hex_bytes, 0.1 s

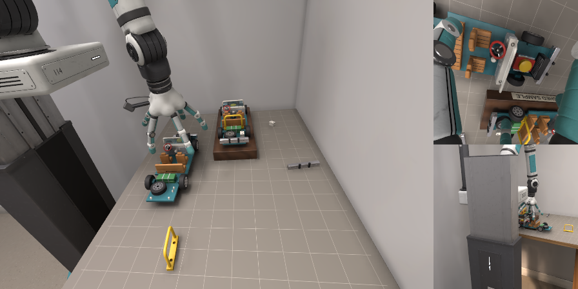R -158 295 539, 2 99 16, 68 -13 72, 158, tips 0 -90 146, 113 -37 129, 53 72 147, -52 72 147, -110 -36 132. Base. Camera 406, -6 55 84, 99 11 0

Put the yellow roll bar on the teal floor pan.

7B87BA7FC7F18078450E780082E7FF8008008007E47D680181C7D7800800800800800800800
